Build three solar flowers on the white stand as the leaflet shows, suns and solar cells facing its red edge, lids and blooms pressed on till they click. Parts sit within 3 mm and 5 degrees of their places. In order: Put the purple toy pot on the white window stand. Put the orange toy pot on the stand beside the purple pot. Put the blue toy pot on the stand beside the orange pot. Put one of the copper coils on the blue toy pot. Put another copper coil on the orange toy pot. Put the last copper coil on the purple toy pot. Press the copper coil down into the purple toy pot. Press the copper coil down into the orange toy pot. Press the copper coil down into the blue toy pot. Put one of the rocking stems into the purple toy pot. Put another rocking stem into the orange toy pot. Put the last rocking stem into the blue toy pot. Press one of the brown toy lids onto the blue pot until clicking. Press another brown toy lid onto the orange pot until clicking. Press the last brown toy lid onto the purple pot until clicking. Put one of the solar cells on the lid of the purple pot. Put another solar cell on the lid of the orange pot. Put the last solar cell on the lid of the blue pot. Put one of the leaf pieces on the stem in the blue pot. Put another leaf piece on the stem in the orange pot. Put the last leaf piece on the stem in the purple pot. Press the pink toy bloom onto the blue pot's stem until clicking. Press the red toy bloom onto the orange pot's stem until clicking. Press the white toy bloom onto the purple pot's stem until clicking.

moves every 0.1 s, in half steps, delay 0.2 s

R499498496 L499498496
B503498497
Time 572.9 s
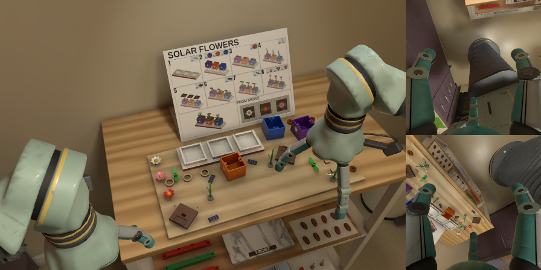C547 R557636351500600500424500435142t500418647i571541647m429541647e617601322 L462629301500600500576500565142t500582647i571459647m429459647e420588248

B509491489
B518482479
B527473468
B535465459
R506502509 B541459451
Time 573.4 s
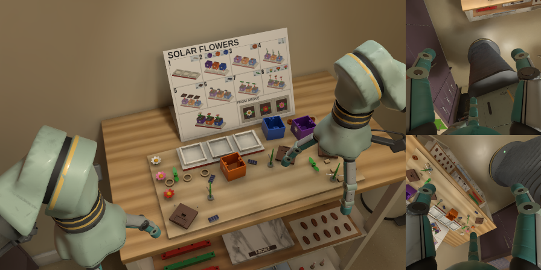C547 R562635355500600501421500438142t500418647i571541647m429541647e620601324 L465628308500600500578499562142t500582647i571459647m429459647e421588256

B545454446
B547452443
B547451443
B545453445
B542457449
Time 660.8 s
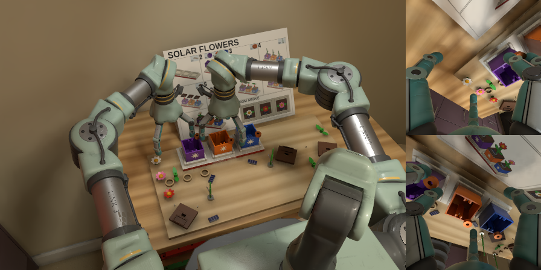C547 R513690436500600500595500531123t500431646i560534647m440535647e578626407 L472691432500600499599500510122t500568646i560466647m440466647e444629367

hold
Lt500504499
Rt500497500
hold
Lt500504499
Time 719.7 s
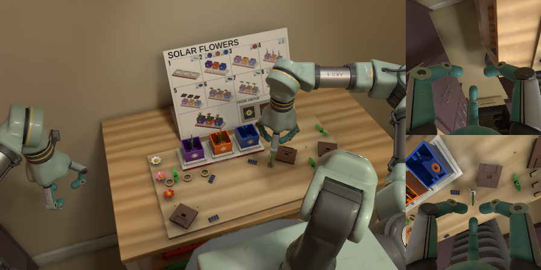C547 R549683415500600501571500430024t500480633i517510633m483510632e618624401 L412675369500600500582499558042t500529633i525486633m475486633e395626301

R502524498498502500500
R502546498
R502558500
R502560498500500502500
R502550498500500502500
R502534498
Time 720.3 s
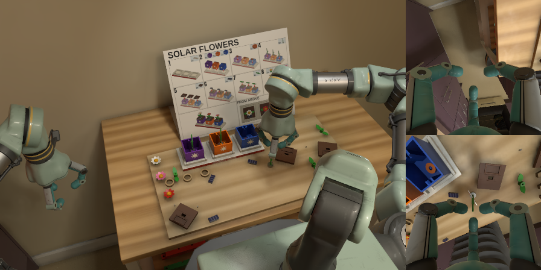C547 R549691415501600499571499429024t500480633i517510633m483510632e618630403 L412675369500600500582499558042t500529633i525486633m475486633e395626301

R502518498
hold
R502500498
hold
Rt500505500i496498500m504498500
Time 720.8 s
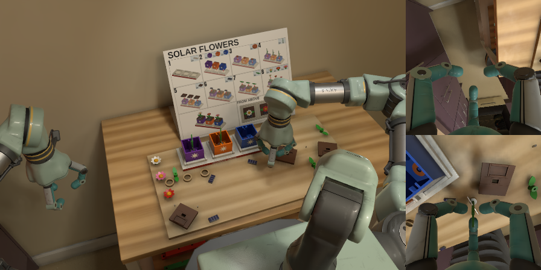C547 R549697415500600500571500429024t500480633i517510633m483510632e618633403 L412675369500600500582499558042t500529633i525486633m475486633e395626301

hold
Rt500505500i496498500m504498500
Rt500504500i496497500m504498500
Rt500504500i496497500m504497500
Rt500504500i496497500m504497500
Rt500504500i495498500m504497500
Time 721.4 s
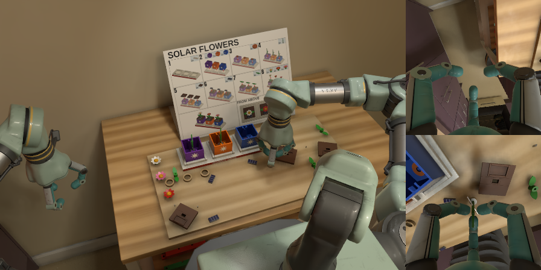C547 R549698415500600500571500429013t500486633i513507633m488507632e618633403 L412675369500600500582499558042t500529633i525486633m475486633e395626301

Rt500504500i495498500m504498500
Rt500505500i495498500m504498500
Rt500501499i498499498m502499498
Rt500502497i496497496m504498496
Ri496497495m505497495
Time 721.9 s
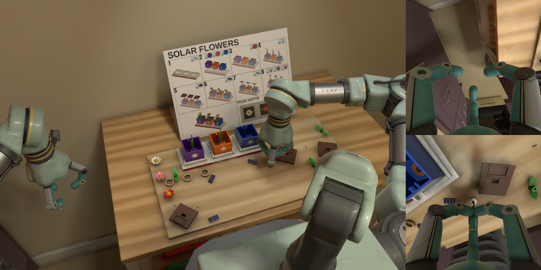C547 R549698415500600500571500429003t500491633i508505634m492505633e618633403 L412675369500600500582499558042t500529633i525486633m475486633e395626301

Rm504498497
Ri496498497
hold
hold
R500486500
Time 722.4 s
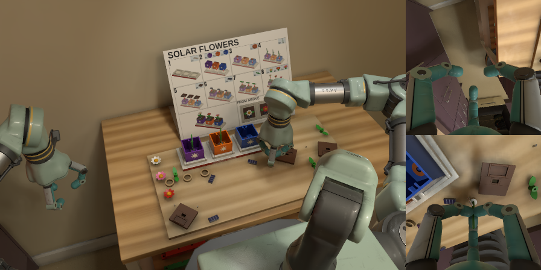C547 R549698415500600500571500429002t500491632i508504632m492504632e618633403 L412675369500600500582499558042t500529633i525486633m475486633e395626301

R497470505
R487444518500498500500
R475424533500496500500
R459416556500494500500
R443420572500492500500
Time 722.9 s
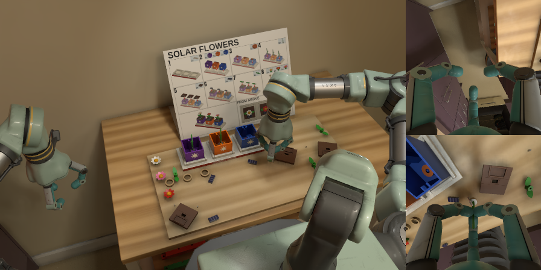C547 R547690418500600499571500430002t500491632i508504632m492504632e616628403 L412675369500600500582500558042t500529633i525486633m475486633e395626301

R437442582500492500500
R437464582500492500500
R452490565502492500500
R467504544
R485506521
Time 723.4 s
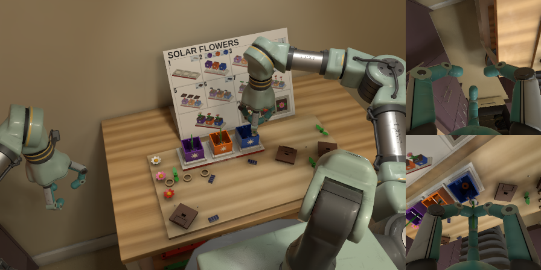C547 R534679434500600499575499434002t500491632i508504632m492504632e598621405 L412675369500600500582499558042t500529633i525486633m475486633e395626301

hold
hold
hold
hold
R502500500
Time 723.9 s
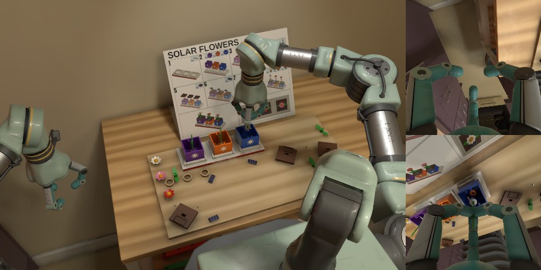C547 R532680437500600500576499435002t500491632i508504632m492504632e595621406 L412675369500600500582499558042t500529633i525486633m475486633e395626301

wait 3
R504496497
hold
hold
R502502498500504500500
R502508498500506500500
R502520498500510500500
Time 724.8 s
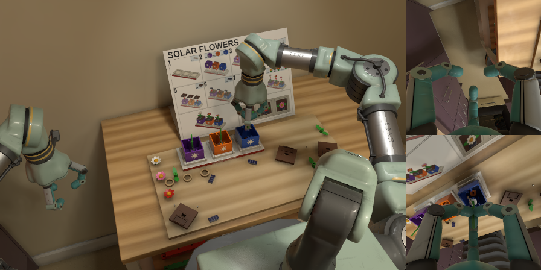C547 R532680437500600500576500435002t500491632i508504632m492504632e595621406 L412675369501600500582499558042t500529633i525486633m475486633e395626301

R502530498500510500500
R504536497500508500500
R504538499
R504532499500502500500
R502526498
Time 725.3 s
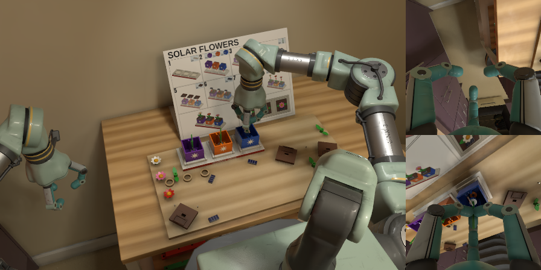C547 R532685437501600499572499431002t500491632i508504632m492504632e595624407 L412675369501600500582499558042t500529633i525486633m475486633e395626301

R502518498
R502510498
hold
hold
hold
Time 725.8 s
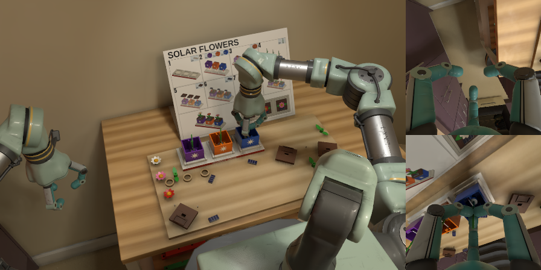C547 R532691437501600499572499430002t500491632i508504632m492504632e595628407 L412675369501600500582499558042t500529633i525486633m475486633e395626301

Rt500502499i498499498m502498498
Rt500501500i499500500m501499500
Rt500499500i501500500m499500500
Rt500498500i502501500m498501500
Rt500496499i503502499m497502499
Rt500495500i504502500m496502500
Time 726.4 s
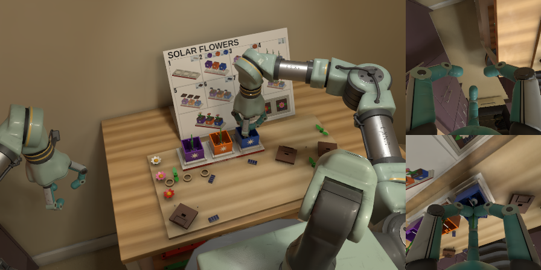C547 R532691437501600499572499430004t500490632i509505632m492505632e595628407 L412675369501600500582499558042t500529633i525486633m475486633e395626301

Rt500492500i507504500m493504500
Ri506504501m494504501
hold
Rt500498501
Rm499501500
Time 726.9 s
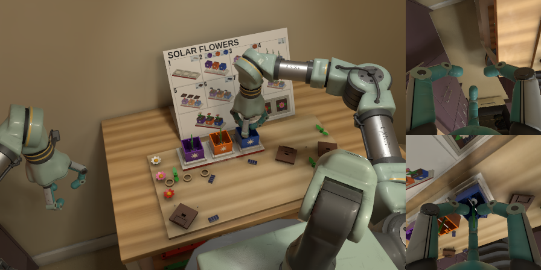C547 R532691437501600499572499430021t500481632i516509632m484509632e595628407 L412675369501600500582499558042t500529633i525486633m475486633e395626301

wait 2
R504488497
R504476497t500496500i504502500m496502500
R506454499500502500500t500488500i511506500m489506500
R512438498500506500500t500486505i518510510m483510510
R534438494500522500500t500479513i520512514m480511514
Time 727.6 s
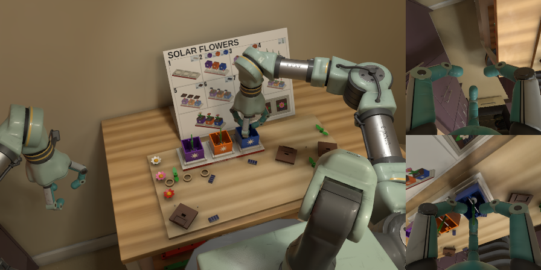C547 R532689437501600499572499430028t500478633i518511633m481511632e596627407 L412675369501600500582499558042t500529633i525486633m475486633e395626301

R557452490500538500500t500482513i515509512m485509512
R589478487500558500500t500488508
R611498485500572500500
R625518483500582500500
R627526483500584500500
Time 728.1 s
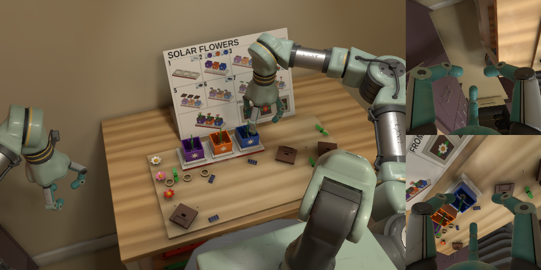C547 R542679436501600500552499415078t500453647i541524647m459524646e603621405 L412675369501600500582499558042t500529633i525486633m475486633e395626301

R627532483502584500500
R625534483502584498500
R625536483500584498500
R623536483500584500500
R619536484500580500500
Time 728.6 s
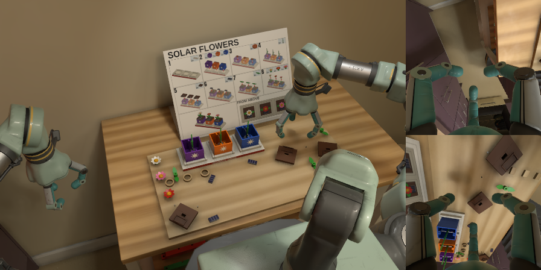C547 R572687432500600500485500401079t500453647i541524647m459524646e633629396 L412675369501600500582499558042t500529633i525486633m475486633e395626301

R611534483500574500500
R589528485500560500500
R563518489500542500500
R534508494500524498500
R514502498
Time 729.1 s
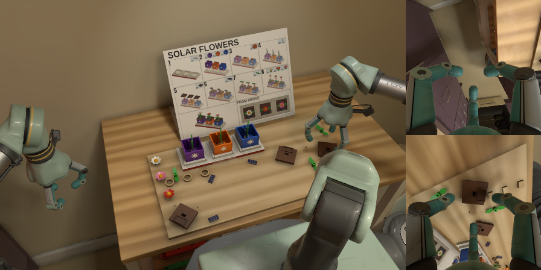C547 R593694429500600500440500420079t500453647i541524647m459524646e647636386 L413675369500600500582500558042t500529633i525486633m475486633e395626301

hold
hold
hold
hold
hold
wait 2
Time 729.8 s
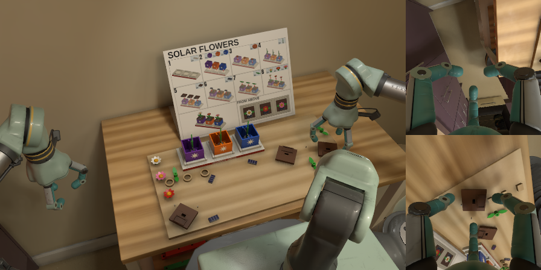C547 R596695429501600500435500424079t500453647i541524647m459524646e650637383 L413675369500600500582500558042t500529633i525486633m475486633e395626301

R498496498
hold
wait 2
R500512498
R499530496500500502500
R499548496
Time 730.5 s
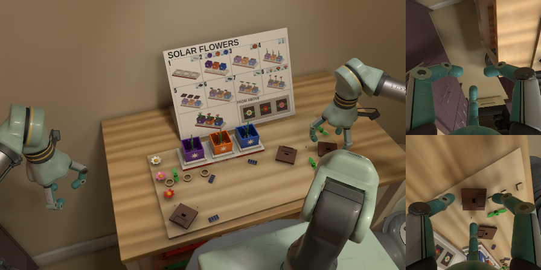C547 R596694429501600500435500424079t500453647i541524647m459524646e650637384 L412675369500600500582500558042t500529633i525486633m475486633e395626301

R501554496
R502544498
R502528498
R500512498
hold
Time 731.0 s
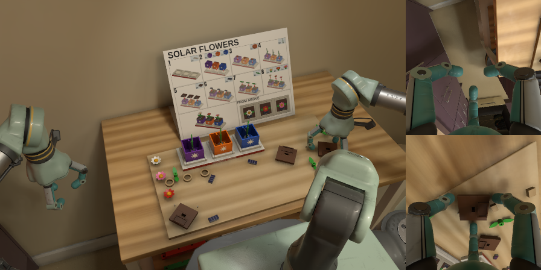C547 R595704428500600500435500424079t500453647i541524647m459524646e650641384 L412675369500600500582500558042t500529633i525486633m475486633e395626301

hold
Rt500504499i496498499m503498499
Rt500505498i495498498m504497498
R502502498502500500500t500505497
Rt500506495i494497494m506497494
Rt500505494i495497494m505497494
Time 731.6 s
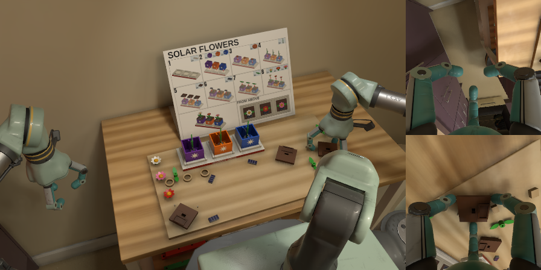C547 R595705429500600500435500424071t500457645i538522645m462521645e650641384 L412675369500600500582500558042t500529633i525486633m475486633e395626301

Rt500504496i498499498m504498494
Rt500499502i501500502m504498494
Rt500501502i499498502m501499499
Rt500506499i491494496m504497500
Rt500512496i485491493m509495499
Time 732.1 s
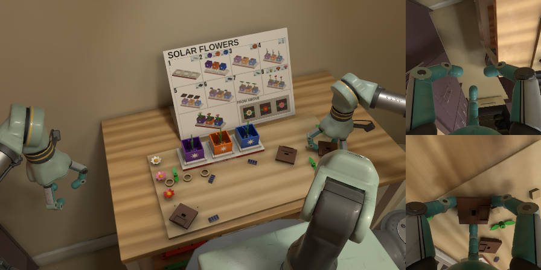C547 R595705428500600500435500424064t500459642i536522642m469518637e650642384 L412675369500600500582500558042t500529633i525486633m475486633e395626301

R500498498t500514495i482489492m514492496
Ri485489494
hold
Rm512494496
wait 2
R496486499
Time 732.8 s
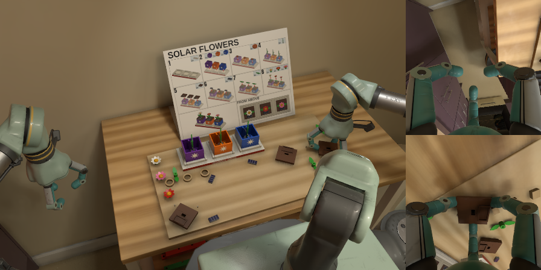C547 R595706428500600500435500424059t500461641i533521640m470517638e650642384 L412675369500600500582500558042t500529633i525486633m475486633e395626301

R490472500500498500500
R468450503500492500500
R446436505500488500500
R418428508500482500500
R398428511500478500500
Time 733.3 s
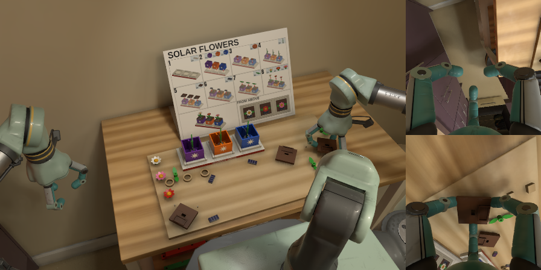C547 R591699429500600500437500422059t500461641i533521640m470517638e647639386 L413675369500600500582500558042t500529633i525486633m475486633e395626301

R387434513500474500500
R381438514500472500500
R378442512500472500500
R378444512500472500500
R376450513500472502500
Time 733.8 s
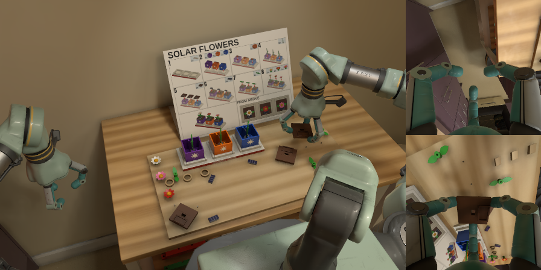C547 R570686432500600500451500413059t500461641i533521640m470517638e633632396 L412675369500600500582500558042t500529633i525486633m475486633e395626301

R376456513500472502500
R381466514502474502500
R389476513502476500500t500513496i486488495
R412490509502480500500
R440500506500486500500
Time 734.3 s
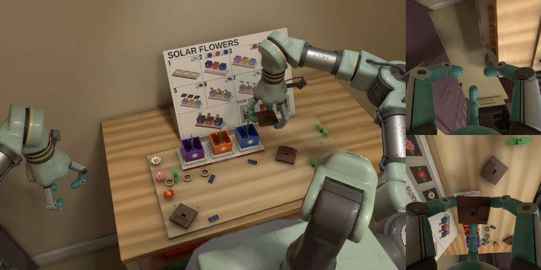C547 R540677436500600500472500404059t500461641i533521640m470517638e604624405 L412675369500600500582500558042t500529633i525486633m475486633e395626301

R470502503500492502500
hold
hold
hold
hold
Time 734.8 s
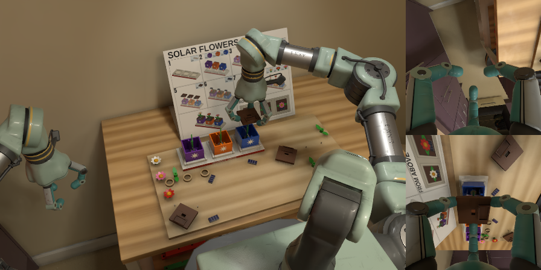C547 R532677438500600500478500402059t500461641i534520641m471517638e596623406 L412675369500600500582499558042t500529633i525486633m475486633e395626301

hold
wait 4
R504498497
R506498497
hold
hold
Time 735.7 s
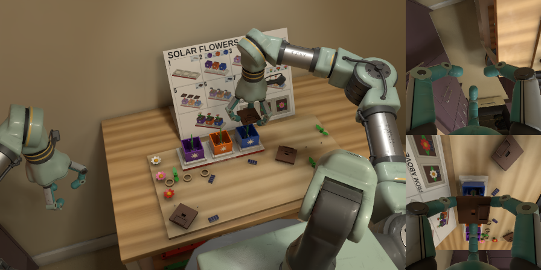C547 R532677437500600500478500402059t500461641i534520641m471517638e596624406 L412675369501600500582499558042t500529633i525486633m475486633e395626301

hold
R502504498502500498500
R502510498502498498500
R502524498502498498500
R502534498502498498500
R502540498
